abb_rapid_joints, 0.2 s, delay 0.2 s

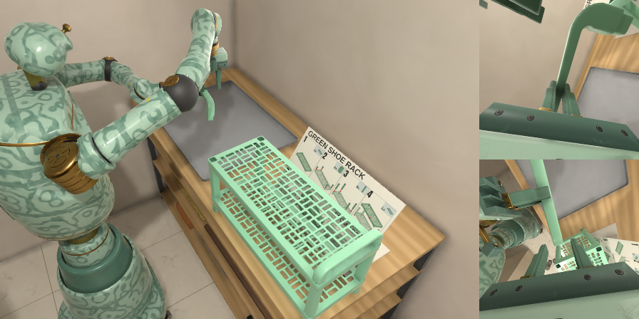R joints 119 8 -94 60 153 -125 22, 545 -50 1187, 0 0 -100, 97 -26 0, 45. L joints 74 32 -80 123 21 -88 24, 559 44 1115, 95 -26 -16, -20 -11 -97, 13. Torso joints 340. Base. Camera 68 -988 1825, 39 62 -68, 84 -54 -1
T_ROB_R: MoveAbsJ [118.9,8.2,-93.9,60.0,153.5,-125.2,21.8], vmax, fine, tool0;
T_ROB_R: g_MoveTo 44.9;
T_ROB_L: MoveAbsJ [74.5,32.2,-80.2,123.0,21.0,-88.4,24.1], vmax, fine, tool0;
T_ROB_L: g_MoveTo 12.7;
Set_torso [339.8];
Set_base [0.0,0.0,0.0];

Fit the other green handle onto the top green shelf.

T_ROB_R: MoveAbsJ [119.0,8.2,-93.9,60.0,153.6,-125.3,21.9], vmax, fine, tool0;
T_ROB_L: MoveAbsJ [76.7,27.5,-84.2,120.4,13.1,-92.6,21.5], vmax, fine, tool0;
T_ROB_L: g_MoveTo 0.0;
Set_torso [338.9];
Set_base [0.0,0.1,0.0];
